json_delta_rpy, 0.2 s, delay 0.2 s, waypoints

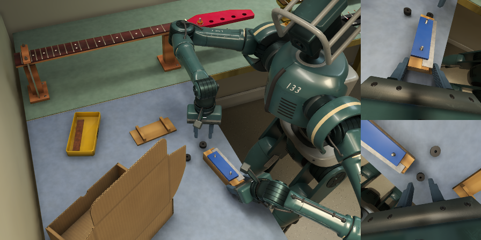R 369 -40 67, 0 0 -100, 91 -41 0, 37. L 329 160 23, 12 -74 -66, -97 -22 6, 57. Base. Camera 772 829 1116, -24 -66 -72, -94 35 -1

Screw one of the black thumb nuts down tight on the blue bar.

{"right": {"position": {"x": 0.0, "y": 0.0, "z": -50.0}, "rotation": {"roll": 0.0, "pitch": 0.0, "yaw": -0.2}}, "left": {"position": {"x": 0.0, "y": 0.5, "z": -3.0}, "rotation": {"roll": 0.5, "pitch": -0.1, "yaw": -0.4}, "grip": 0.49}, "base": {"forward": 0.2, "left": 0.2, "turn_left": 0.0}}
